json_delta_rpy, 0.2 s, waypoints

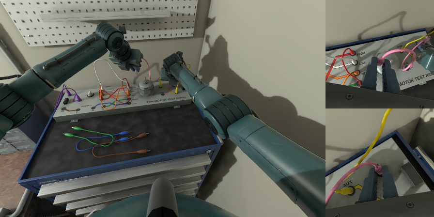R 747 -57 1024, 62 -9 -78, -15 -99 0, 11. L 675 118 1137, 60 -16 -78, -26 -97 0, 10. Base. Head 0 43. Camera 111 0 1426, 73 0 -68, 0 -100 0

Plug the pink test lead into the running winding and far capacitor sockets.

{"right": {"position": {"x": 0.0, "y": -0.1, "z": -5.0}, "rotation": {"roll": 0.1, "pitch": 0.3, "yaw": 0.0}, "grip": 0.00}, "left": {"position": {"x": 0.6, "y": 0.0, "z": -0.5}, "grip": 0.00}, "base": {"forward": 0.0, "left": 0.2, "turn_left": 0.0}}
